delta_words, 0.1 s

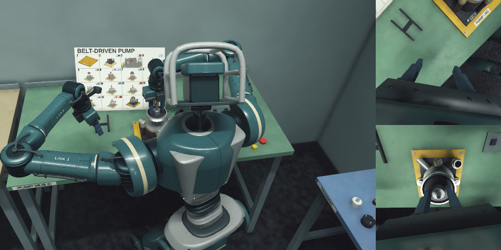R -67 925 1084, 0 100 0, 91 0 42, 38. L -304 919 954, 19 97 18, 68 0 -74, 75. Base. Camera 1082, 5 68 73, 100 -7 0

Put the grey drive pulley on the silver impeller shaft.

R down 1 tipaway 0 open 7 L right 0 B500500500
